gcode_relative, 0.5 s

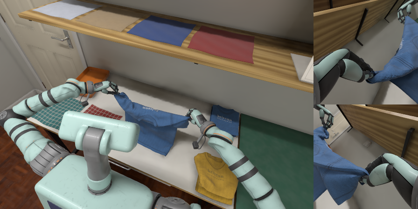R 501 -175 1063, 46 46 -76, 54 54 65, 0, tips 12 34 104, 18 38 104, 3 40 106. L 501 209 1062, 46 -45 -76, -54 54 -64, 0, tips 12 -32 105, 18 -42 105, 3 -41 105. Base. Camera 7 -189 1641, 64 22 -74, 38 -92 5

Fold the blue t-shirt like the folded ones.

T1 G91 G1 X49.9 Y-0.4 Z-55.0 A-1.7 B1.8 C0.3 S0.1
T2 G91 G1 X49.5 Y1.1 Z-55.0 A1.6 B2.0 C0.1 S0.0
